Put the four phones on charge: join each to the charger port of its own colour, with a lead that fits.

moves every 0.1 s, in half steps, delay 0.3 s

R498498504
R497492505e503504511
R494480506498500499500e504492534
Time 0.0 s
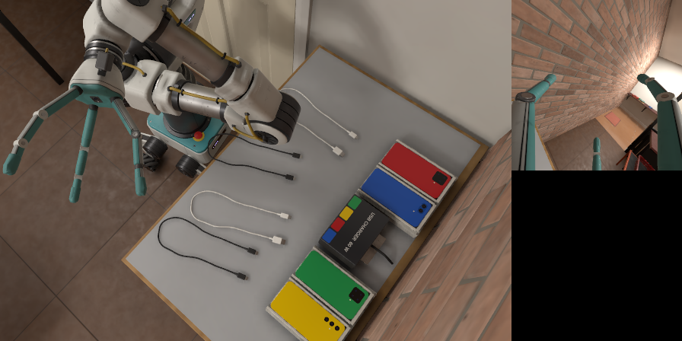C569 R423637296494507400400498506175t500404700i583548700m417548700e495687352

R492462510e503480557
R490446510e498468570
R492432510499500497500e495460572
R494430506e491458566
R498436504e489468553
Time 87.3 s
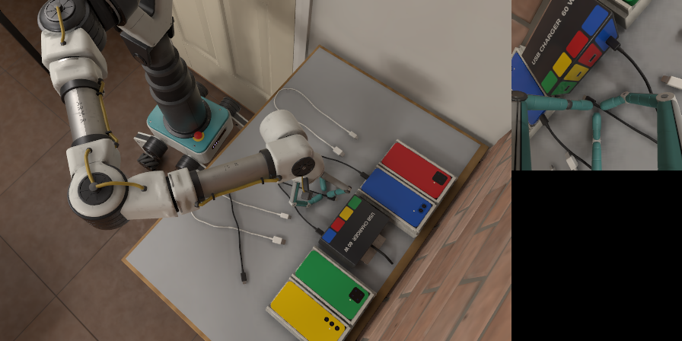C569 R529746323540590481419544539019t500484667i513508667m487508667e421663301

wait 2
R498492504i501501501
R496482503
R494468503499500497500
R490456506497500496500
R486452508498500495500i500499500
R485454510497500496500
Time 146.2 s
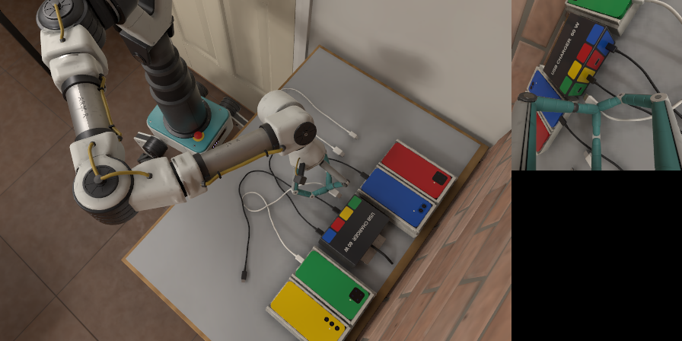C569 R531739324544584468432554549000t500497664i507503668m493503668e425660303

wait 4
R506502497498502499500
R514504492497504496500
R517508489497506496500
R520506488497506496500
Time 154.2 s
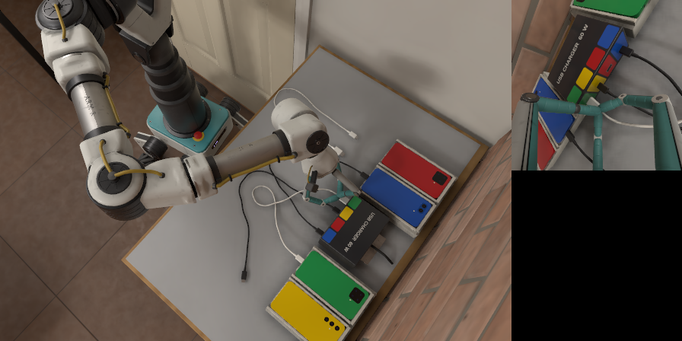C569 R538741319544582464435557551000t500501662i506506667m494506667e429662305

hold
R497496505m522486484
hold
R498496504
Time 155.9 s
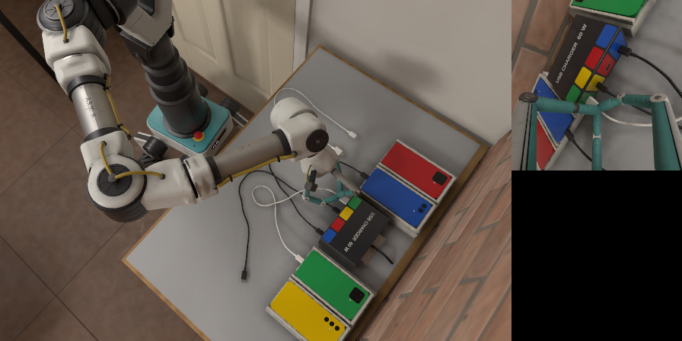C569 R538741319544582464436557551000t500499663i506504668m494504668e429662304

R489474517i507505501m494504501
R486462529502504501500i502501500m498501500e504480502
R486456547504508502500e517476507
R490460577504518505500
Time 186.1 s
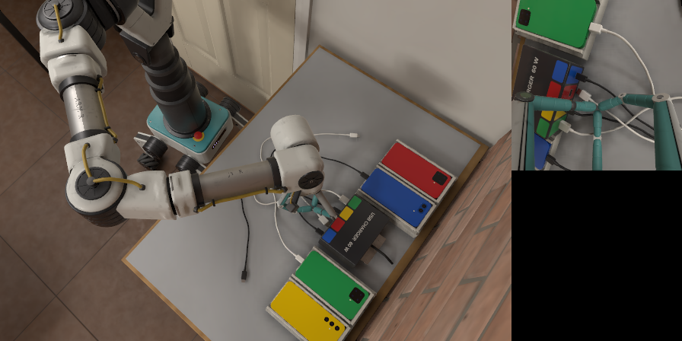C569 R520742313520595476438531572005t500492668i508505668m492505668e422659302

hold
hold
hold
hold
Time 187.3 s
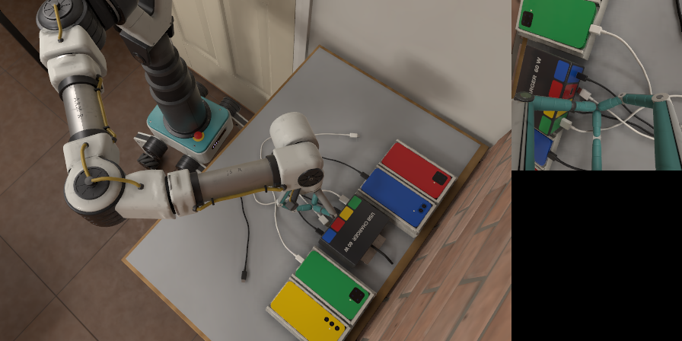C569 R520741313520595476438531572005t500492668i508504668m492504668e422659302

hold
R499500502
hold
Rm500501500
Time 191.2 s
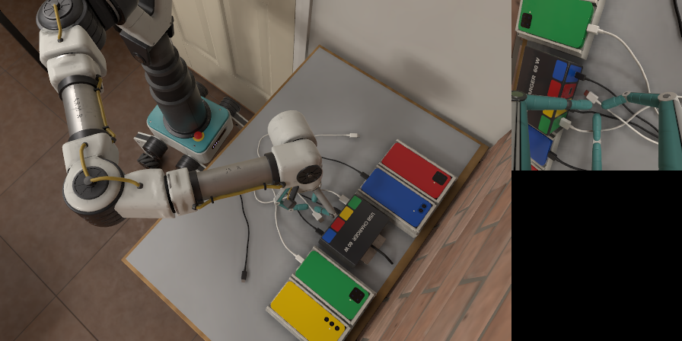C569 R519740313521595475439532572018t500484667i513508667m487508668e421658302

hold
R502504501500502500500
R503512499500506500500
R505522496502510501500
R503528495502512501500
R503526495
R501522498
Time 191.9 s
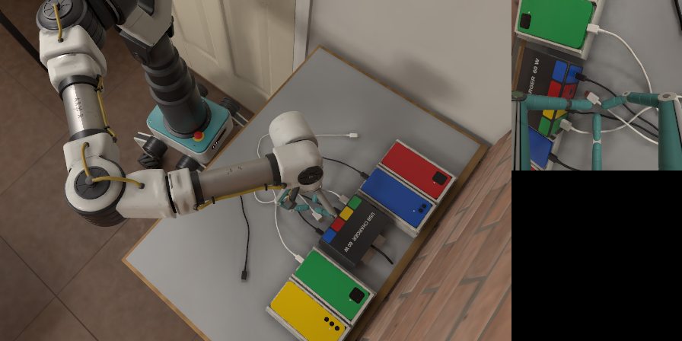C569 R520741313521595475440532573018t500484667i513508667m487508668e422658302

R502514501
hold
hold
hold
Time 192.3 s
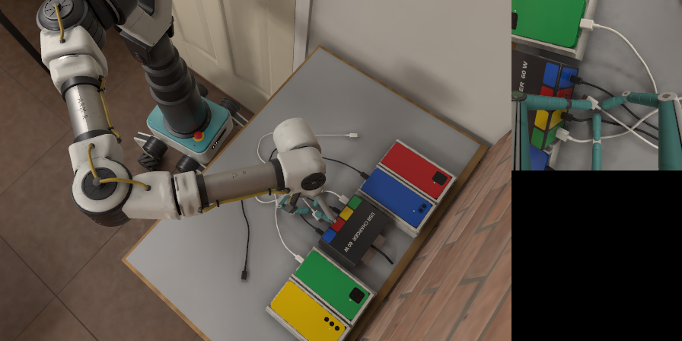C569 R520746312519595475444531576018t500484667i513508667m486508667e423661302

R499502502t500503500i498499500m502499501
R499504502t500505500i496498500m503498501
R497506501t500505500i496498500m504498501
Rt500505500i496497500m504499501
Rt500505500i496497500m504499501
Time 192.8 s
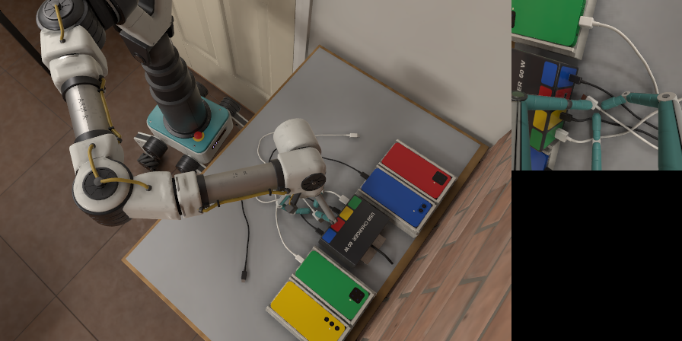C569 R521746312519595475444531577015t500486667i512507667m488506666e424661302

R497508501i501500500m504498501
Rt500504501m504498501
R499510502t500504501m504498500
Rm505498500
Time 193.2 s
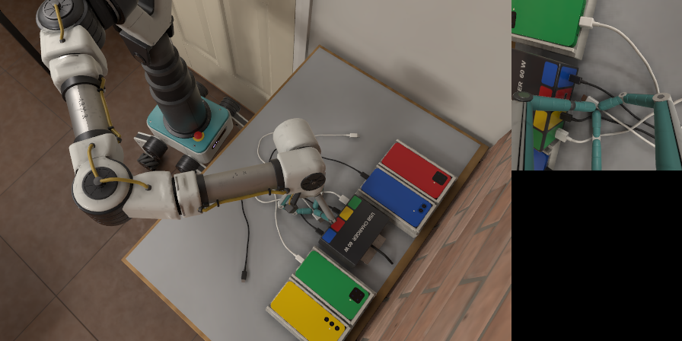C569 R521746312519595475444532576005t500492667i509505668m492504667e424661302

R497514501t500504501m505497500
hold
Rm505497499
Rt500504501m505496499
hold
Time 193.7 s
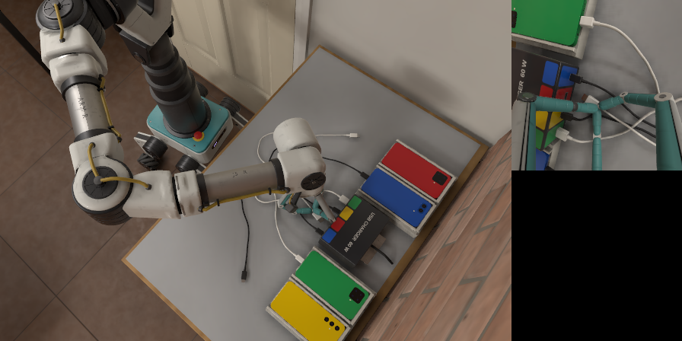C569 R521746312520595475444532576002t500496666i510506668m495504668e424661302

R496514498t500504501
Rt500504501m506497499
hold
hold
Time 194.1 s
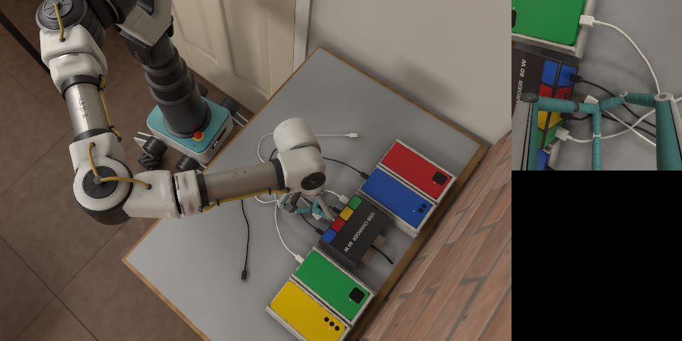C569 R521746313520595475444532576001t500497667i511506668m495503668e424661302

Rm506496498
hold
hold
Rt500502499i497499499m504497497
Rt500506496i492496495m510494493
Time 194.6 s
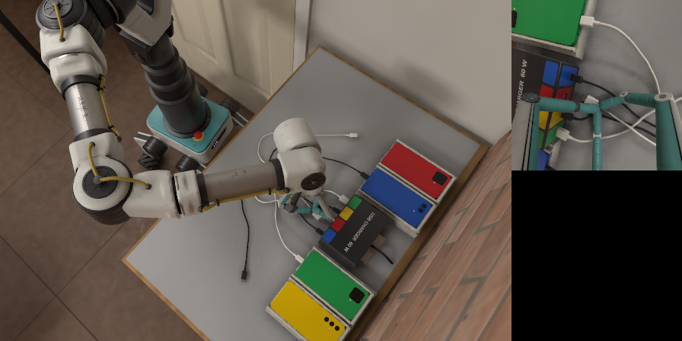C569 R521746312520595475444532577000t500499667i511506668m495504669e424661302

Rt500510493i487493492m514491490
Rt500511493i488493492m516490489
Rm515490491
R494512499499500502500i490494494m515490491
hold
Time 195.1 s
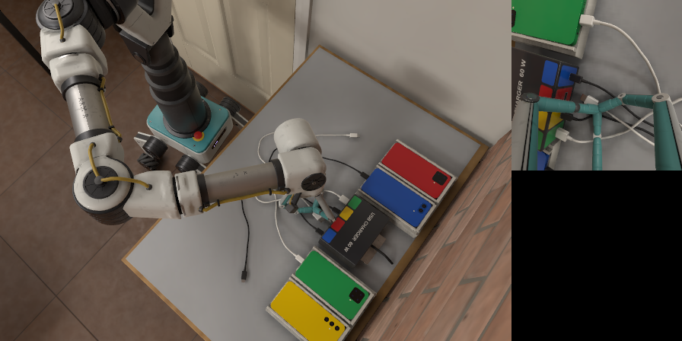C569 R521747312519595475444531577000t500499665i507504665m495504667e424661302

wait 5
R494500499
R494490499t500507497i495497497m510493495
R497482496495498497500t500504499i499499499m507495497
R500476496489496494500
R508476490485496490500i498498499
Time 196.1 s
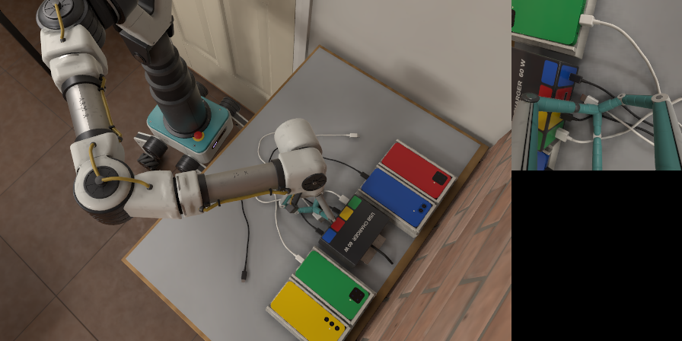C569 R521747312519595475444531577000t500499665i506504665m495504667e424661302

R511486488485494490500e496488498
R511500488487496491500
R509512491492496493500t500504498
R506512497496498495500i497498498
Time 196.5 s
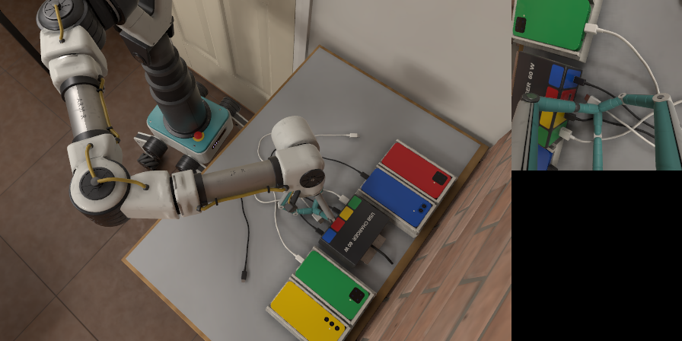C569 R521744311521594473444534575000t500499666i507505666m495505668e423660302

R503508499
R496504503t500505498
R492504507
R488504509
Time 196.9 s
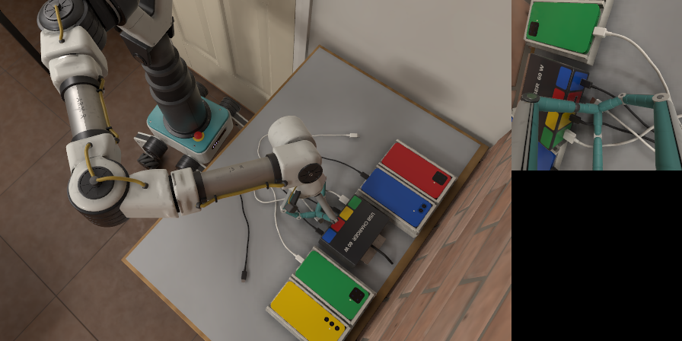C569 R523745308526591467444542571000t500498666i507504666m496505668e423659302

R484504512
R484504512
R483504511
R486502508
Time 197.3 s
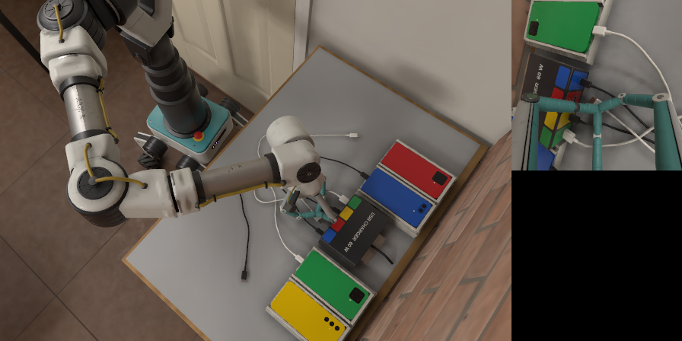C569 R523745309527590467444543571000t500498666i507504666m495504668e422659302

R489500508
hold
R497498505
hold
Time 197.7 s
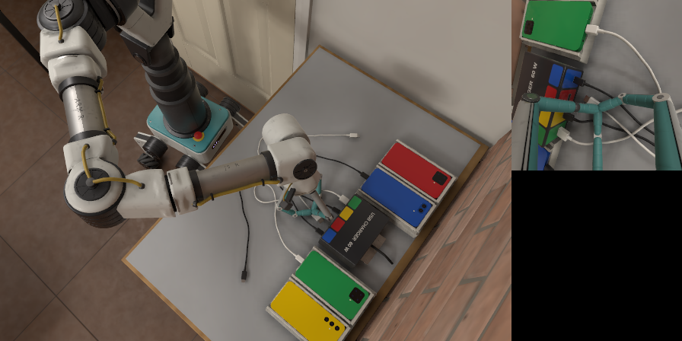C569 R520745310527591467444542571000t500499667i507504666m495505668e421660301

hold
hold
hold
hold
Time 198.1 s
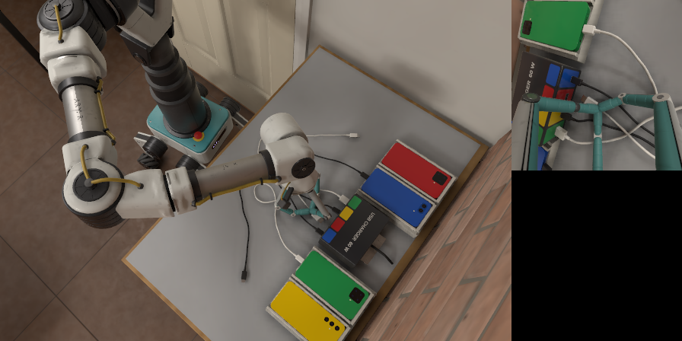C569 R520745311527591467444542571000t500499667i507504666m495505668e420660301

R499490502503500504500t500502498i498499499m505495496
R499484502508498507500t500494500i503501500m498499498
R499478502510498510500t500485501i508504501m491503499
R497476505514498512500t500484501i509505501m488505499
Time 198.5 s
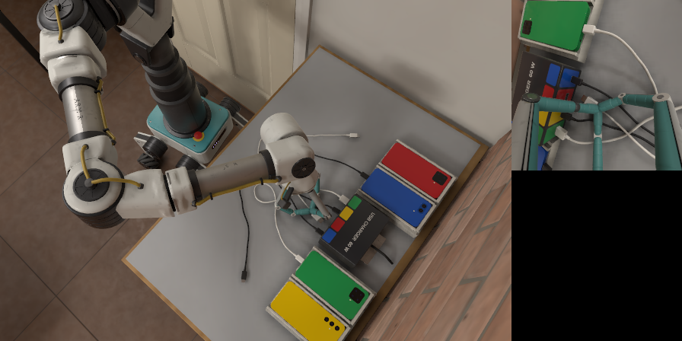C569 R520745311527591467444542571000t500499667i507504666m495505668e420660301

R496476507512498511500m491505501
R496478511513498509500
R495484509
hold
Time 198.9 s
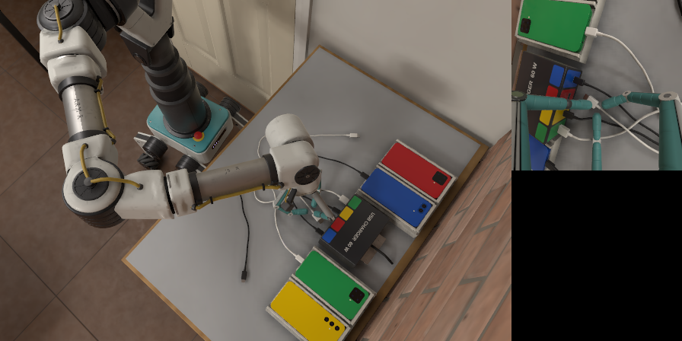C569 R519743311523593472441536572018t500485667i514508667m488507667e421659301

hold
hold
hold
hold
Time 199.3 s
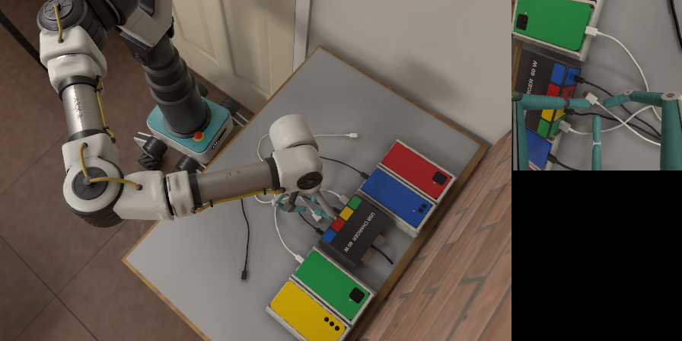C569 R519741313519596477439530574026t500481667i517509667m484509668e421658301

hold
R504500497496502498500t500501500i499500500m502499499
R509504491495504497500t500504498i495498498m505497497
R515508485490506492500t500501500i499500500m502499499
R517512482489508492500i500500501m499501501
R516518484490506492500
R514524487493504496500
R509524491496502498500
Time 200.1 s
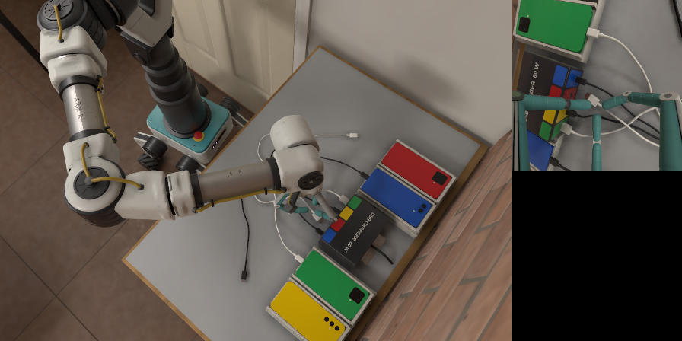C569 R520741311520595475441532574019t500483666i514508666m487507666e422658302

R505520498
R500512500
hold
hold
